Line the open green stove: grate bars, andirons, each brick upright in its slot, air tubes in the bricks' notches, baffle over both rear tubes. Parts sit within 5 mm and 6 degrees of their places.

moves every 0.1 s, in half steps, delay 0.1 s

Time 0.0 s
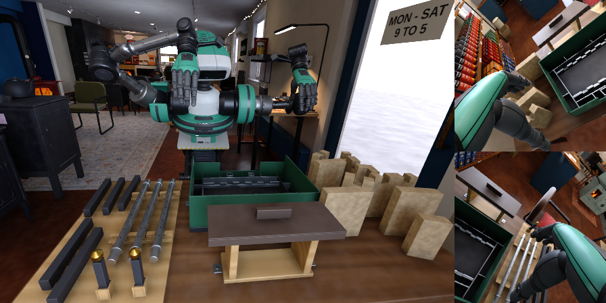C522 R476526414500600501512501401096t515488623i521606624m504606625r487607622l472604602e392504449 L572532456500600500487500599096t515512623i521394624m504394625r487393622l472396602e599543532

hold
R500492502 L500492502
R498478504e504496494 L500478504e502488494
R498462506498500500500e506486494 L498462506498500500500e502472496
R500450506e508474498 L498450506e502458498
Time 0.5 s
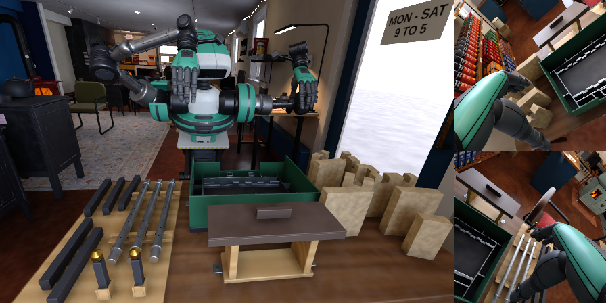C522 R476521415500600500512500401096t515488623i521606624m504606625r487607622l472604602e392502449 L572527457499600499488501599096t515512623i521394624m504394625r487393622l472396602e600540531

R498450504e508470502 L500452504e500454498
R498456500e504470504 L500456500500500498500e500456502
R500464498e502470504 L500464498e500460504
R502464498e502466506 L500462498e498458508
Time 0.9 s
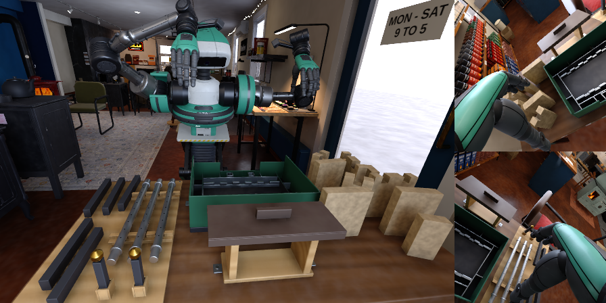C522 R476510415500600500512500401096t515488623i521606624m504606625r487607622l472604602e394495449 L571518457500600499488501599096t515512623i521394624m504394625r487393622l472396602e600530531

R502462498e502464508 L500460500e499454510
R500464500e502468506 L500462500e498456508
R500466498e502470506 L500466500e498460506
R500468496e502472504 L502468498500498500500e498462504
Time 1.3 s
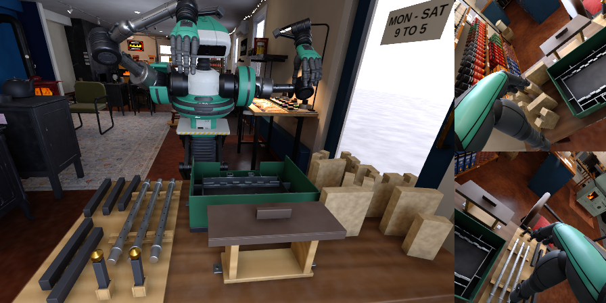C522 R476502415500600500512500401096t515488623i521606624m504606625r487607622l472604602e395488451 L571509457500600499488501599096t515512623i521394624m504394625r487393622l472396602e599520533

R500478496502500500500e500476502 L502478496e498468506
R500492496 L500490496500500500500e498484504
R500502498 Le498496498
L500502500
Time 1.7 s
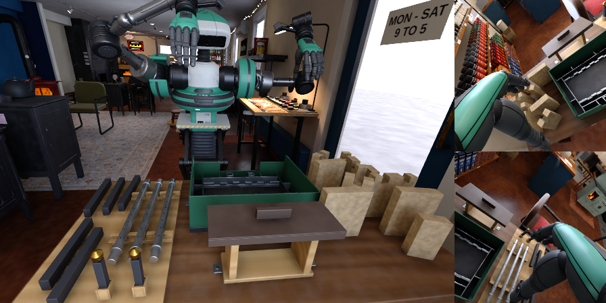C522 R476500414500600501512501401096t515488623i521606624m504606625r487607622l472604602e395485451 L571507457500600499488501599096t515512623i521394624m504394625r487393622l472396602e599516534

hold
hold
hold
B500506500
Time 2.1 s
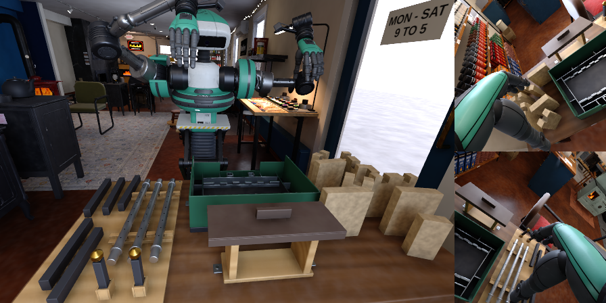C522 R476500414500600501512501401096t515488623i521606624m504606625r487607622l472604602e395485451 L572506456500600499488501599096t515512623i521394624m504394625r487393622l472396602e599516534

B501518500
B503531500
B504541501
B504547501
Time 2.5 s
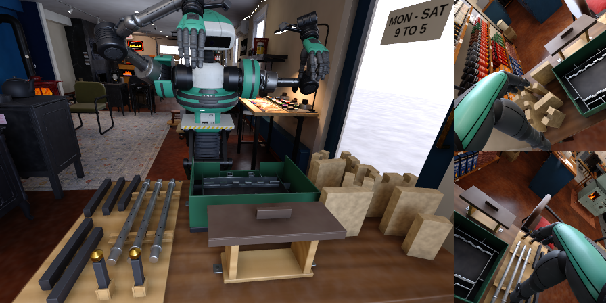C522 R487500415501600501513501401096t515488623i521606624m504606625r487607622l472604602e406485451 L583506457500600499487501599096t515512623i521394624m504394625r487393622l472396602e611516534

B504549500
B504547500
L494496500 B503541500
B502531500
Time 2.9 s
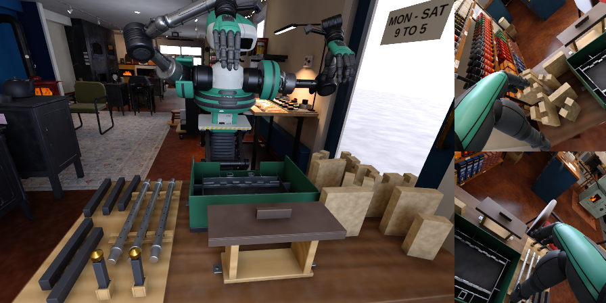C522 R509500416500600501513501401096t515488623i521606624m504606625r487607622l472604602e427485452 L605507458500600499487501599096t515512623i521394624m504394625r487393622l472396602e632516535

B501519500
hold
hold
B500500500
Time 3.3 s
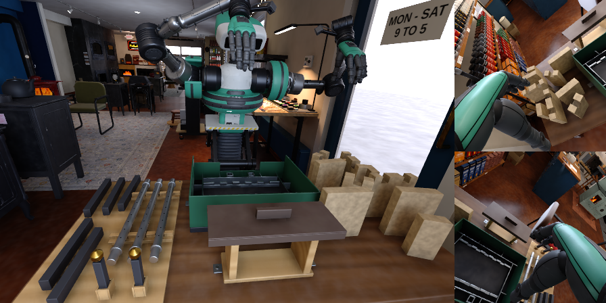C522 R514500416500600501513501401096t515488623i521606624m504606625r487607622l472604602e432485453 L609507458500600499487501599096t515512623i521394624m504394625r487393622l472396602e637516536

hold
Ri501500500r500487501l500497502
Ri502500500m501500500r500460494l502476507
Ri502500500m502500500r502440468l506444494
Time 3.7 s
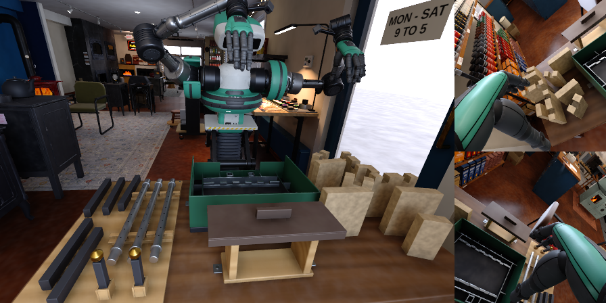C522 R514500416500600501513501401096t515488623i522605624m504606625r487588622l472596606e432485453 L610507458500600499487501599096t515512623i521394624m504394625r487393622l472396602e637516536

Rm502500500r503451451l507440464
Rr502478455l504465454
Rr501496477l501493469
Rl500503489
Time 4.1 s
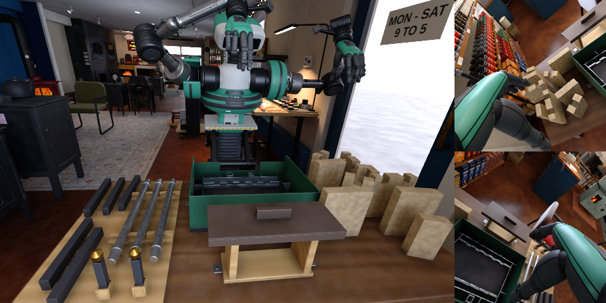C522 R513500416500600501513501401096t515488623i523606624m506606625r490540569l478538565e432485453 L609506458500600499487501599096t515512623i521394624m504394625r487393622l472396602e637516536

Rt500501500i500497501m500499500r500500497l501501495
R492506500500502500500t500506501i500490501m500493500
R482512499500506500500t500511501i500486501m500488500
R466526496500512500500t500515501i501488500m500488500
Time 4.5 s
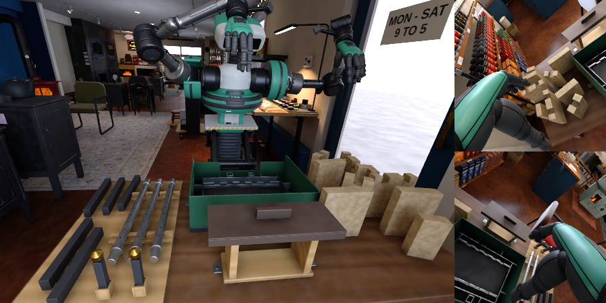C522 R512501416500600501510501401088t515494624i523595626m506599625r490540566l479539560e431485453 L609506458500600499487501599096t515512623i521394624m504394625r487393622l472396602e637516536

R450538495500518500500t500513500i501489500m500488500
R431552491500524500500t500512500i500489500m500488500
R419560490500528500500t500513500i500489500m500488500
R413566490502532500500t500513500i500489500m500488500
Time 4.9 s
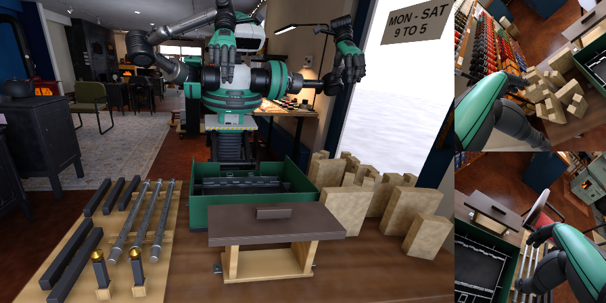C522 R498512414501600500493500400056t515511624i524580626m506583625r490540566l479539560e420491456 L609506458500600499487501599096t515512623i521394624m504394625r487393622l472396602e637516536

R411566490500532500500t500510500i500488500m500488500
R411568490500532502500t500509500i500494500m500489500
R412566492502532502500t500502500i500496500m500495500
R413566490502530500500t500503500m500497500
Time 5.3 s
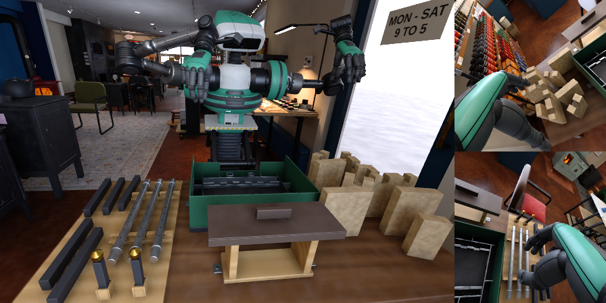C522 R479527412501600501469501405033t515522625i524570626m506570625r490540566l479539560e407500462 L609506458500600499487501599096t515512623i521394624m504394625r487393622l472396602e637516536

R413568490500530500500t500502499i500497499m500498499
R411568490500532502500t499500500i500499500m500499500
R411566490500532502500t500502500i500499500m500499500
R413566490500532500500t501509498i499496499m500496499r500501498l500500498
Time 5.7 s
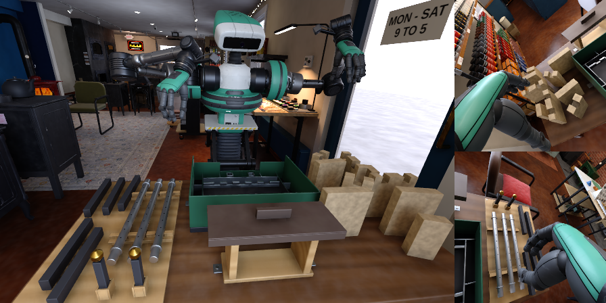C522 R459542410501600501448501415030t515523624i524568625m506569625r490540566l479539560e397507471 L609506458500600499487501599096t515512623i521394624m504394625r487393622l472396602e637516536

R413566490500532500500t500501500i500501500m501500500r500501500l500500499
R411566490500532500500i500502500m500501500
R411568490500530500500r500500501l500500501 L500500500
R413568490500530502500
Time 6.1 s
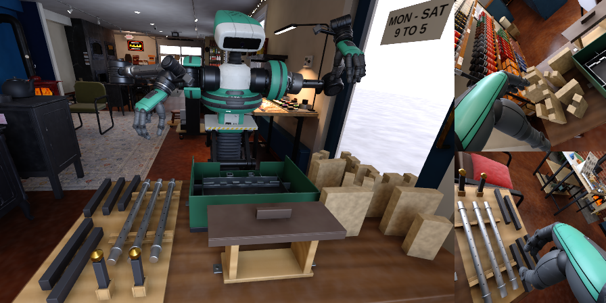C522 R440557408502600501429502429028t515525624i524569625m506568625r490540566l479539559e390513480 L609506458500600499487501599096t515512623i521394624m504394625r487393622l472396602e637516536

R413566490500532502500
R411566490500532500500
R411566490500532500500
R414566492500532500500
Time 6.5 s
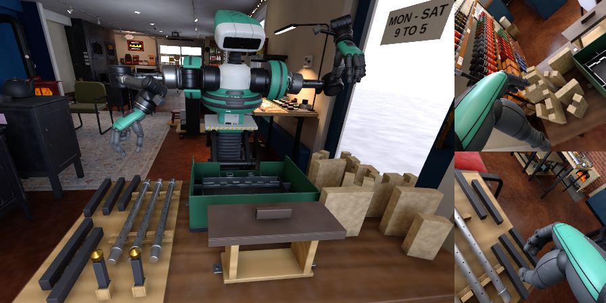C522 R421572406502600501414502448029t515525624i524569625m506568625r490540566l478539560e387517485 L609506458500600499487501599096t515512623i521394624m504394625r487393622l472396602e637516536

R414566492500530500500e496504508
R413566490498530500500
R413566490498532502500
R423566492500528502500
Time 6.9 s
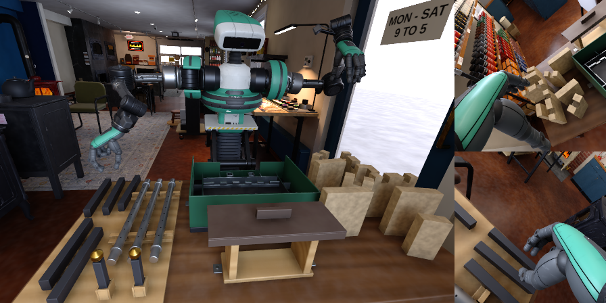C522 R401587404502600500405502470029t515525624i524569625m506568625r490540566l478539560e387518486 L609506458500600499487501599096t515512623i521394624m504394625r487393622l472396602e637516536

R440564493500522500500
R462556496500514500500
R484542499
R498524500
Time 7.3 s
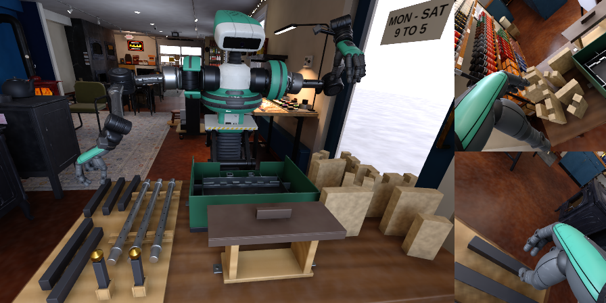C522 R392599403502600501402502481029t515525624i524569625m506568625r490540566l478539560e388521483 L609506458500600499487501599096t515512623i521394624m504394625r487393622l472396602e637516536

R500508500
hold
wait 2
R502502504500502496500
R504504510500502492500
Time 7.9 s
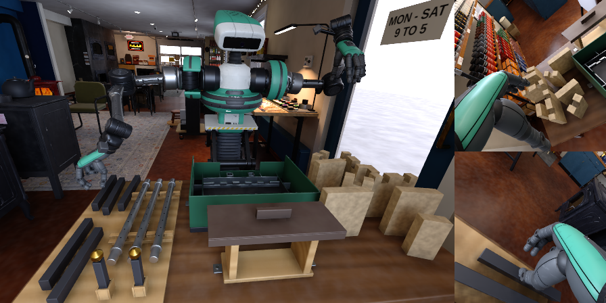C522 R392600403502600500402502481029t515525624i524569625m506568625r490540566l478539560e389521483 L609506458500600499487501599096t515512623i521394624m504394625r487393622l472396602e637516536

R505506516501500486500
R507508522503500480500
R509510524505500478500
R509512522505500480500
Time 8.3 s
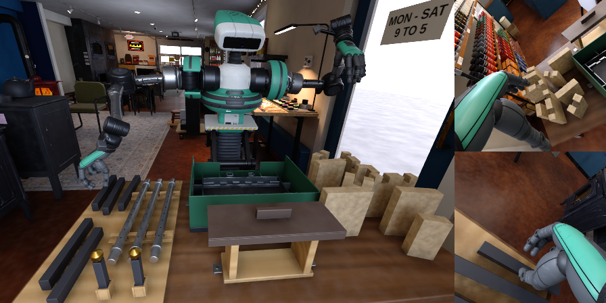C522 R394602407514599502403514482029t515525624i524569625m506568625r490540566l478539560e387520487 L609506458500600499487501599096t515512623i521394624m504394625r487393622l472396602e637516536

R505518514503500486500
R502524508502500492500t500502500i500498500m500498500
R502524504500500496500t500504500i500499500m500499500
R500522502t501511498i500496499m500496499r500500498l501500498
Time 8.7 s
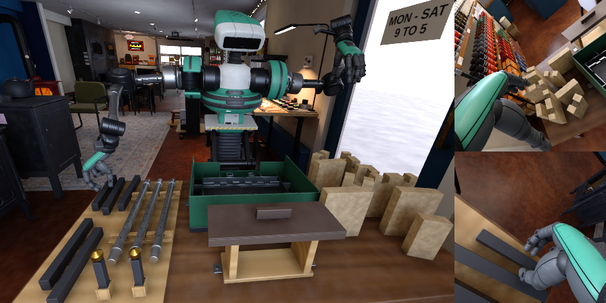C522 R396606410523597504404524483027t515525624i524568625m506568625r490540566l478539560e386521489 L609506458500600499487501599096t515512623i521394624m504394625r487393622l472396602e637516536

R502512500t500502500i500497500m500498500r500500501l501500500
Rt501506498i500497499m500497499r500500499l500500499
Rt501514496i499494499m500494498r500500497l500500498
Rt502520493i499491497m500491496r500500497
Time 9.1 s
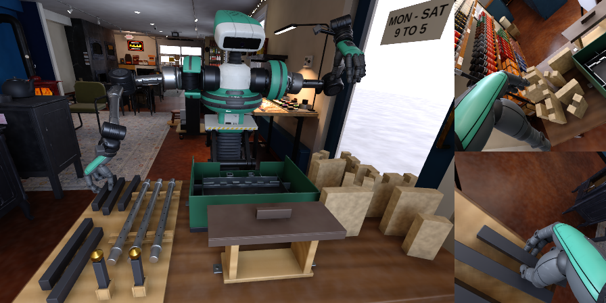C522 R396609410523597504404524482018t515531623i524565625m506565624r490540565l479539559e386521488 L609506458500600499487501599096t515512623i521394624m504394625r487393622l472396602e637516536

Rt502521492i499490497m500490496r500500497l501501497
Rt502522492i499489497m499489496r500500497
R492498498i498489497l501501498
R486498497t502516494i499491497m500491497
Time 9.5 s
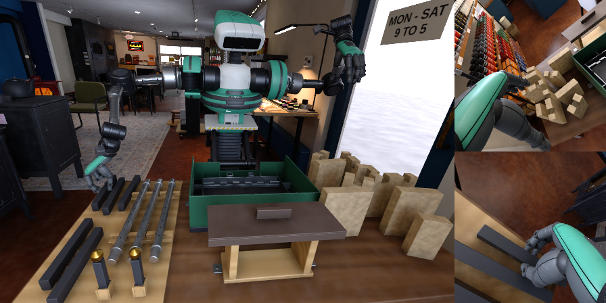C522 R396609410523597504404524482015t515533623i524564625m506564624r490540561l479540555e386521488 L609506458500600499487501599096t515512623i521394624m504394625r487393622l472396602e637516536

Rt501506498i500498499m501498499r500500501l500500501
Rt501500500i500501500m501501500
Rt500500499i500503500m500502500
Rt500500499m500502500
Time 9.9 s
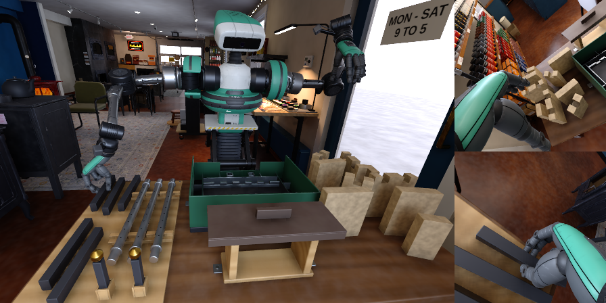C522 R395608409523597504404524482019t516530624i524564624m507564624r490540561l479540556e386521488 L609506458500600499487501599096t515512623i521394624m504394625r487393622l472396602e637516536

Ri500501500
Rt500503500
R498498500498500504500i500499500
R500498500499500510500t500505499
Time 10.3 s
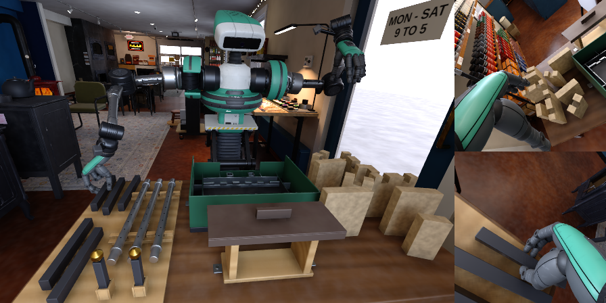C522 R394608409523597503404523482023t515528624i524565624m507566624r490540562l479540556e386521488 L609506458500600499487501599096t515512623i521394624m504394625r487393622l472396602e637516536

R502500502497500516500
R502502502497500522500t501506498
R500502500495500524500t501506498
R502502500495500522500t500506499
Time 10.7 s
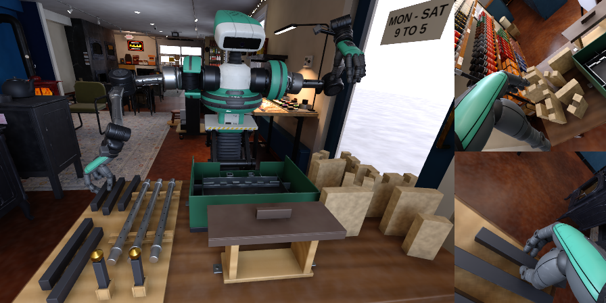C522 R394608409510600501402510482021t515529623i524565624m507566624r490540562l479540556e387522486 L609506458500600499487501599096t515512623i521394624m504394625r487393622l472396602e637516536

R500502500497500514500t500506499
R500502500500500508500
R498500500500500504500
hold
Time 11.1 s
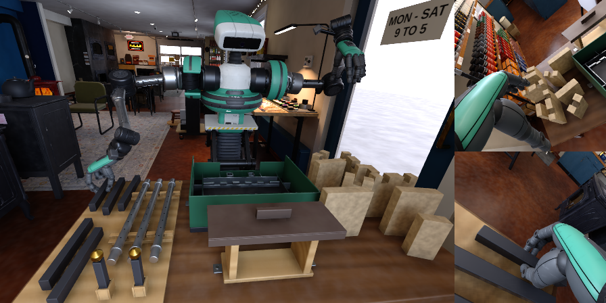C522 R394609409500600499402500482018t515532623i524565624m507566624r490540562l479540556e388523485 L609506458500600499487501599096t515512623i521394624m504394625r487393622l472396602e637516536

hold
R500500500
Ri500499500m500499500
R496500500i500498500
R494500498t500497501i500503501m500499501r500500504l500499504
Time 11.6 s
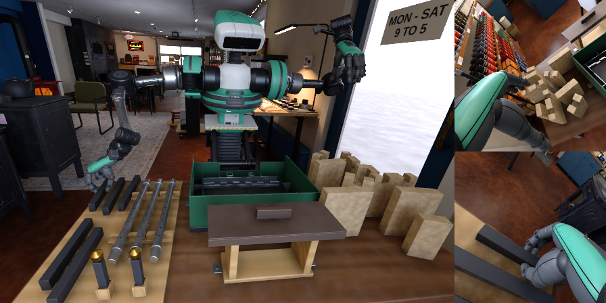C522 R394609409500600499402499482018t515533623i524565625m507566624r490540562l479540556e388523485 L609506458500600499487501599096t515512623i521394624m504394625r487393622l472396602e637516536

Rt500503500i499500500m499499500l500499503
Rt501511497i499496499m499496498r500501500l501500500
Rt502516495i499493498m499494497r500500497l501500497
R500500500t502516495i499494498m500494498r500500497
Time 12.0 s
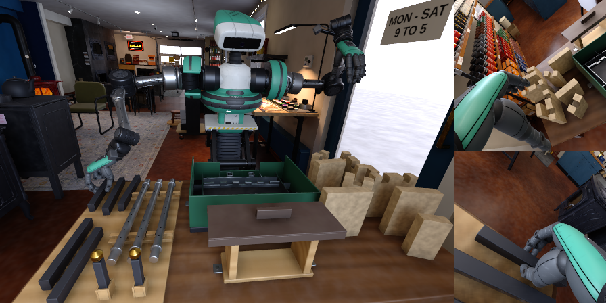C522 R393609409500600499402499482016t515533623i523564624m506564624r490541564l479539558e388523485 L609506458500600499487501599096t515512623i521394624m504394625r487393622l472396602e637516536

Rt502522491i499491497m500491496r500500497l500500498
R500494500t502521492r500500497l500500498
R500482500t502522492i499490497m500489496l500501498
R502458500r500500497l500501498
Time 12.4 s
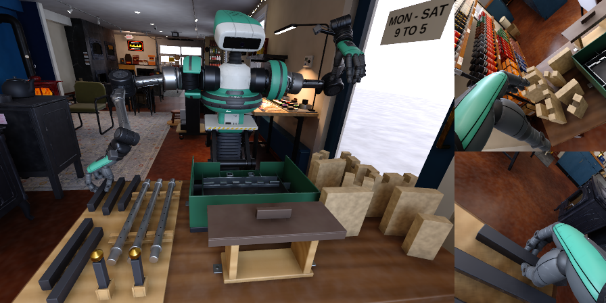C522 R394609409500600499402499482015t515534623i523564624m506564624r490540560l479539555e388523485 L609506458500600499487501599096t515512623i521394624m504394625r487393622l472396602e637516536

R508430500i499488497m499488496l500501498
R522408503t502522491m499487495r499501498l500501498
R540398502
R560406501
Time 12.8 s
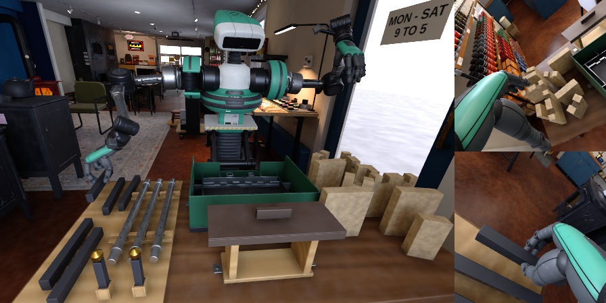C522 R397594409500600499402499482014t515534623i524563625m506564625r490541557l478541552e386519488 L609506458500600499487501599096t515512623i521394624m504394625r487393622l472396602e637516536

R580426500500500500500t502523491i498488496r500501499l500501499e511488473
R596446499e522488453
R606462499500502500500e529492442
R610474498r500502499e537498436
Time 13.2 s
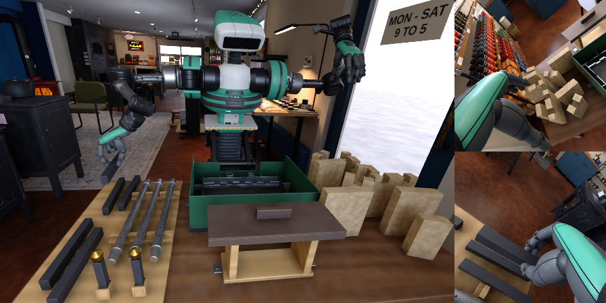C522 R414580409499600499402499482014t515534623i524563625m507563625r490542556l478542551e390517480 L609507458500600499487501599096t515512623i521394624m504394625r487393622l472396602e637516536

R610480498e541498436
R610484500500502498500e547500436
R610484500e557498433
R610482500e563482435
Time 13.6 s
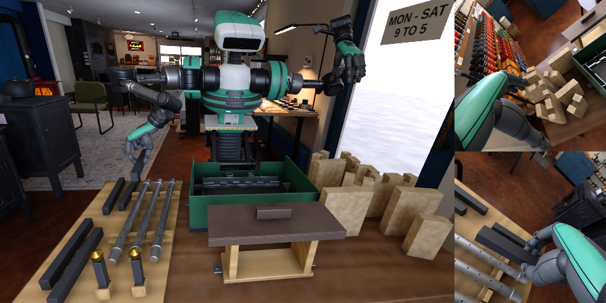C522 R438577409500600498401500484014t515534624i524563625m507563625r490543556l478542551e400517466 L609506458500600499487501599096t515512623i521394624m504394625r487393622l472396602e637516536

R610482500e573466434
R608480501500502500500e583452438
R608482501e587448446
R608480501e598444453
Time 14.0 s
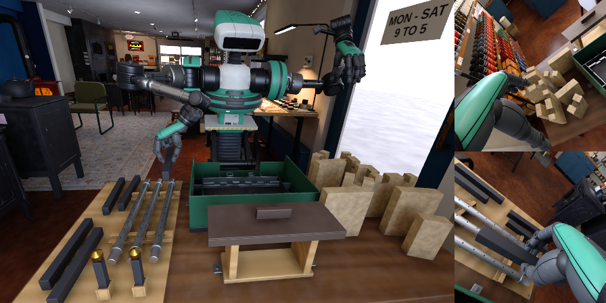C522 R462575409499600498401499485014t515534624i523563625m507563625r490543556l478542551e418508452 L609506458500600499487501599096t515512623i521394624m504394625r487393622l472396602e637516536

R608482501502502498500e602444463
R608480501e607446473
R608482503e611456480
R606492501e605478487
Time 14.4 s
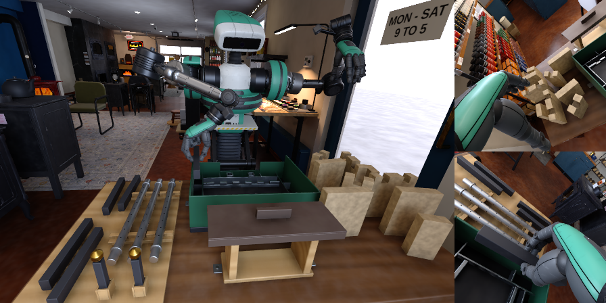C522 R486572408500600499401499486014t515534624i523563625m507563625r490543556l478542551e441498446 L609507458500600499487501599096t515512623i521394624m504394625r487393622l472396602e637516536

R604506501498502500500e602508489
R592534501e592532491
R574560500500500498500e578546494
R548574502500500498500e556554495
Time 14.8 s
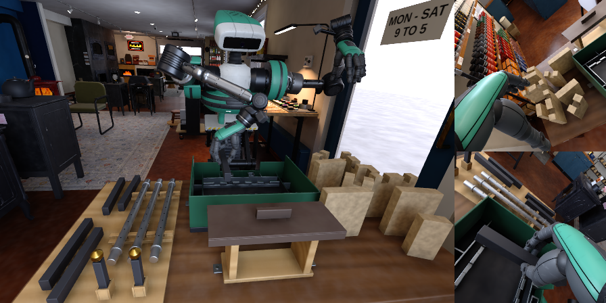C522 R507577408499600499401499487014t515534624i523563625m507563625r490543556l478542551e462503444 L609506458500600499487501599096t515512623i521394624m504394625r487393622l472396602e637516536

R522572501e534544498
R506556500
R500532500
R498514502
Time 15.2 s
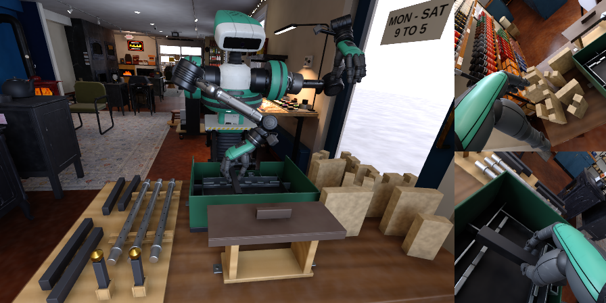C522 R512592408499600499401499487014t515534624i523563625m507563625r490543556l478542551e467511444 L609506458500600499487501599096t515512623i521394624m504394625r487393622l472396602e637516536

hold
R500496502
hold
hold
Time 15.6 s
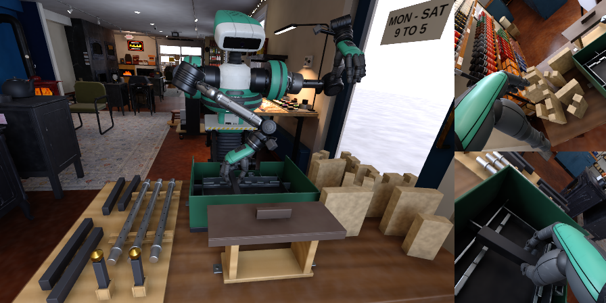C522 R512594408500600499401499487014t515534624i523563625m507563625r490543556l478542551e467512444 L609507458500600499487501599096t515512623i521394624m504394625r487393622l472396602e637516536

hold
hold
R500492502
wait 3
R498498502
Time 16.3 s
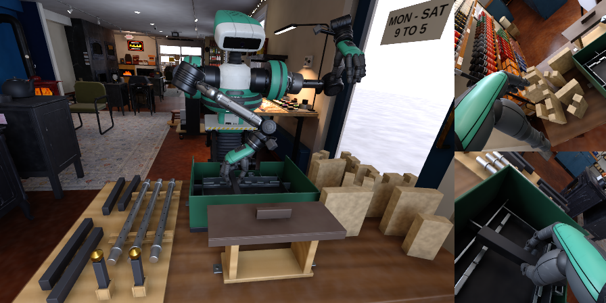C522 R512594408500600499401500487014t515534624i523563625m507563625r490543556l478542551e467512444 L609507458500600499487501599096t515512623i521394624m504394625r487393622l472396602e637516536

R496506502500502498500t503523491m499487494
R494514502
R494518502500502498500
R496520502
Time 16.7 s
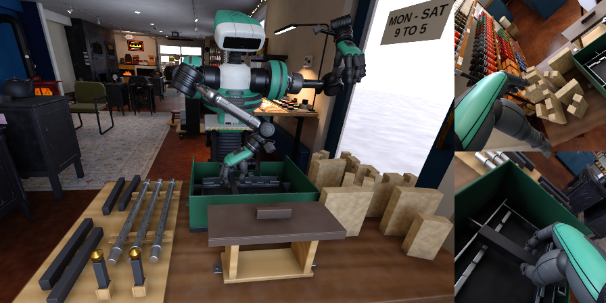C522 R511597409501600499401501488014t516534624i523563625m506563625r490543556l478542551e467514443 L609507458500600499487501599096t515512623i521394624m504394625r487393622l472396602e637516536

R498518502
R500514502
R500508500
hold
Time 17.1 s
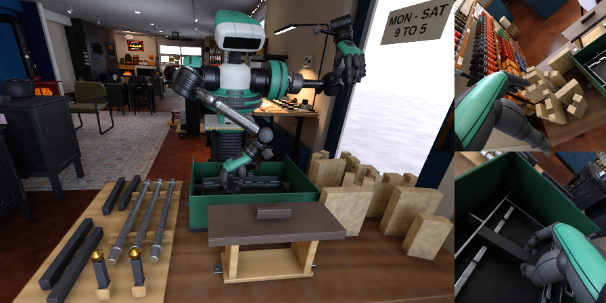C522 R511602409501600499401501489014t516534624i523563625m506563625r490543556l478542551e467516443 L609507458500600499487501599096t515512623i521394624m504394625r487393622l472396602e637516536

R500496502
hold
hold
R500500502t501512496i499494498m499494497
Rt501500500i500499500m500499500
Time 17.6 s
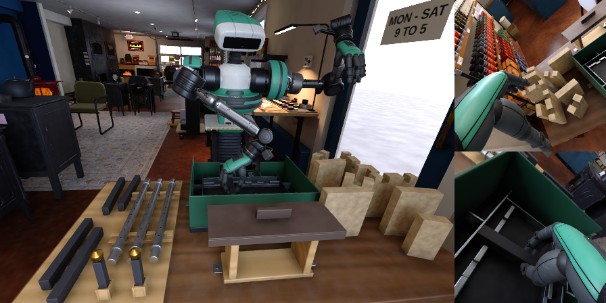C522 R511602409501600499401501488014t516533624i523563625m506563625r490543556l478542551e467516444 L609507458500600499487501599096t515512623i521394624m504394625r487393622l472396602e637516536

Rt500499500i500501500m500501500
Rt500499499i500502500m500502500
Ri500503500m500503500
Rt500499500i500503500m500503500
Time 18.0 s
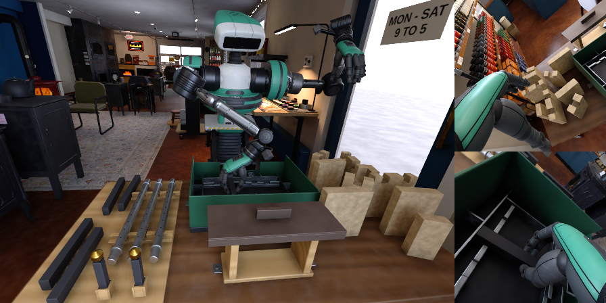C522 R511602409501600499401501489020t516530623i523565625m506565625r490543556l478542551e468516444 L609507458500600499487501599096t515512623i521394624m504394625r487393622l472396602e637516536

Rt500497500
hold
R500490500t500497500r500499502l500499501
R500476500i500501500m500501500r500496504l501498505
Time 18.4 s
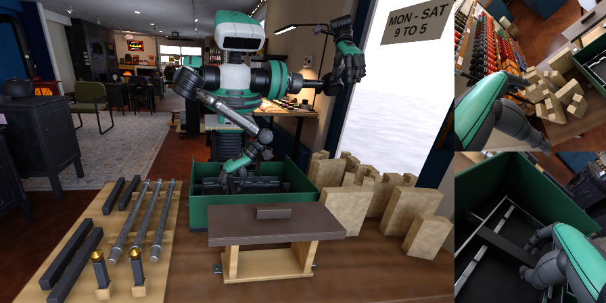C522 R511601409501600499401501489025t515527624i523567625m506567625r490543556l478542551e467516443 L609507458500600499487501599096t515512623i521394624m504394625r487393622l472396602e637516536

R498452500r500499505l500499503
R492426500r500499503l501499505
R478410499t500498500i500501500m500501500r500501504l501499504
R458408498
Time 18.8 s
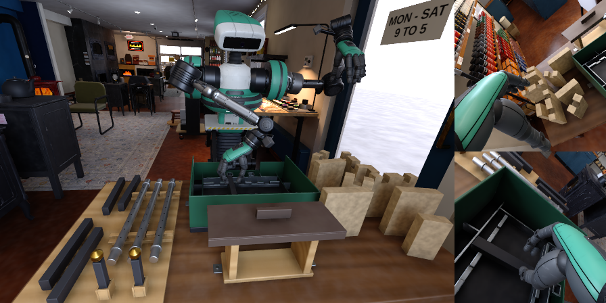C522 R509587409501600498401501489027t515526624i524568625m506568625r490541562l479540557e462507443 L609507458500600499487501599096t515512623i521394624m504394625r487393622l472396602e637516536

R434422497502498500500r500500503l500500502
R412446496
R398470497500498502500r500500502l500500501
R390492496500498502500r500499502
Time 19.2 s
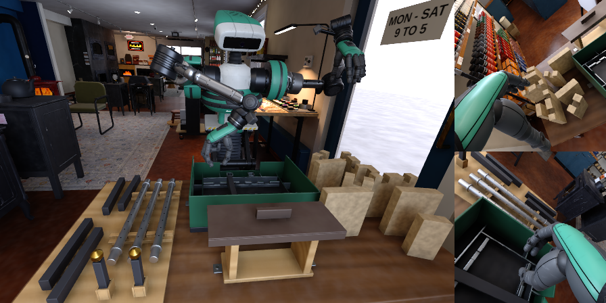C522 R491575408501600499401501487029t515525624i524569625m506569625r490541565l478540559e444498445 L609507458500600499487501599096t515512623i521394624m504394625r487393622l472396602e637516536

R390504496e411486522
R390508496500498500500t500500501
R390508498500496502500
R390510498
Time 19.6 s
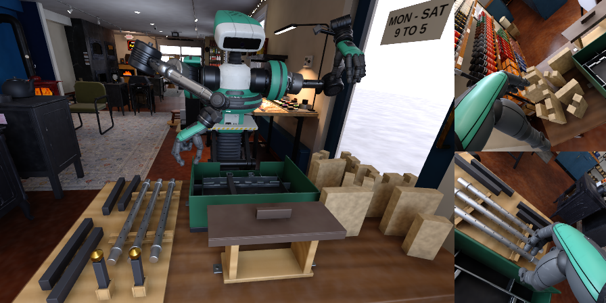C522 R467576407501600499401501485029t515524624i524569625m506569625r490540566l479539559e424497452 L609507458500600499487501599096t515512623i521394624m504394625r487393622l472396602e637516536

R390510498500498502500
R390510498
R390508496500498500500
R390508498
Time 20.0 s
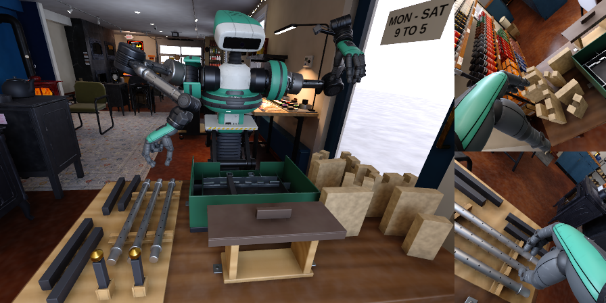C522 R443578407501600499401501483029t515525625i524569625m506569625r490540566l479539559e407499462 L609506458500600499487501599096t515512623i521394624m504394625r487393622l472396602e637516536

R390510498500498502500e431538558
R388510498e441546563
R392520497500498502500e451542559
R400538497e462538550
